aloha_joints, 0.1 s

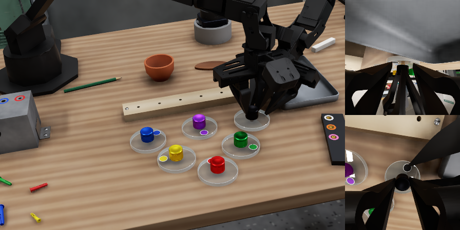R joints 53 49 50 0 82 41, 399 -23 752, 0 -1 -100, -20 98 0, 24. L joints 56 29 108 -1 -12 1, 381 0 742, 46 -68 -58, 83 56 0, 36. Camera 1090 -263 1258, -81 10 -57, 18 98 -9
[0.970, 0.513, 1.882, -0.024, -0.210, 0.017, 0.55, 0.923, 0.853, 0.867, 0.000, 1.428, 0.721, 0.36]

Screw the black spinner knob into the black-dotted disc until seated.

[0.970, 0.513, 1.882, -0.024, -0.210, 0.017, 0.55, 0.923, 0.853, 0.867, -0.001, 1.427, 1.137, 0.28]
